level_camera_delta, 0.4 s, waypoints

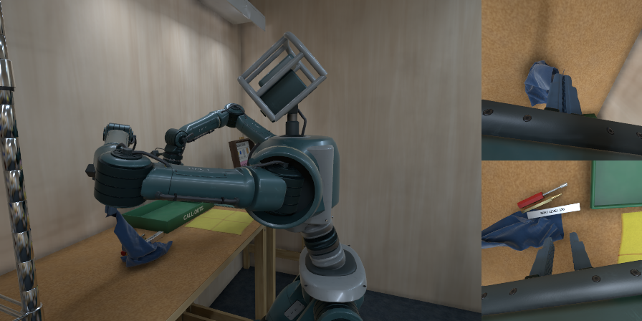R -273 266 992, -23 97 -6, 25 12 96, 26. L -363 241 769, -22 97 9, -87 -23 43, 2. Base. Camera 434, 0 14 99, 100 2 0

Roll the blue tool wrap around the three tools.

R517489512481456530505 L533418521507500516503 B500500500
